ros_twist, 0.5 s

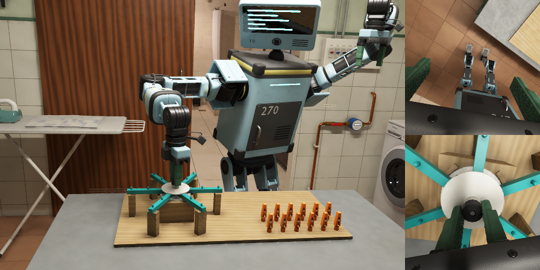R 339 -617 995, 1 0 -100, 100 1 1, 26. L 404 155 1373, 0 0 -100, 0 -100 0, 110. Base. Camera 1293 -1052 1445, -84 47 -27, 47 88 4

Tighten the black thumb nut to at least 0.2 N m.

right_twist: {linear: {x: 0.000, y: 0.000, z: 0.000}, angular: {x: 0.00, y: 0.00, z: -2.00}}
right_gripper: {position: 0.000}
left_twist: {linear: {x: 0.000, y: 0.000, z: 0.000}, angular: {x: 0.00, y: 0.00, z: 0.00}}
left_gripper: {position: 0.110}
cmd_vel: {linear: {x: 0.000, y: 0.000}, angular: {z: 0.000}}
